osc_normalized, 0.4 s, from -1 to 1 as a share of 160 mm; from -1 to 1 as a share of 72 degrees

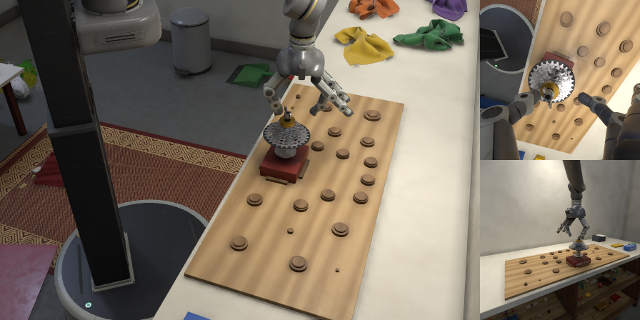R 458 -265 197, 0 0 -100, 95 -31 0, 66, tips 0 -47 173, 30 125 157, 0 43 174, -30 125 157. Base. Camera 22 -1267 924, 21 74 -64, 96 -28 -1

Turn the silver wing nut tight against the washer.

[-0.035, 0.004, -0.015, 0.000, 0.000, 0.000, 0.30, 0.000, 0.036, -0.048, 0.000, 0.000, 0.000, 0.000, -0.033, -0.054, 0.000, 0.000, 0.000, 0.000, 0.000, 0.000]
